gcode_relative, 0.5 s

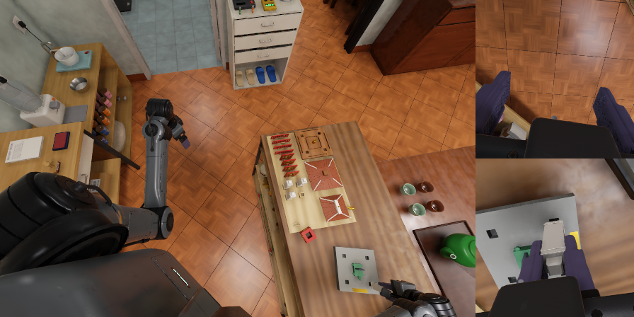R 415 -527 903, 0 0 -100, -81 -59 0, 23. L 320 480 1028, 0 0 -100, 0 -100 0, 94. Base. Head 41 69. Camera 202 37 1762, 27 24 -93, 65 -76 0

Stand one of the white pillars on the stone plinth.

T1 G91 G1 X-0.1 Y-0.1 Z-8.6 A0.0 B0.0 C0.0 S0.0
